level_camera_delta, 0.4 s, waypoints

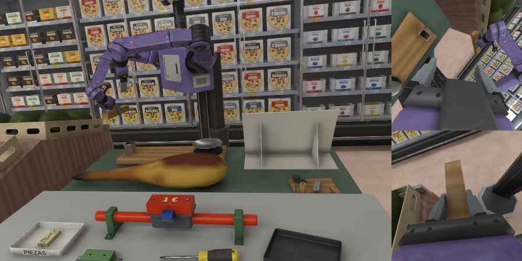R -532 385 1863, 28 64 71, 93 0 -37, 45. L -376 177 1475, -27 76 59, -35 -65 68, 94. Base. Camera 1383, -3 29 96, 100 9 0

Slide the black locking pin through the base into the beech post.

R500499500500500500490 L465510447548458548500 B500500500
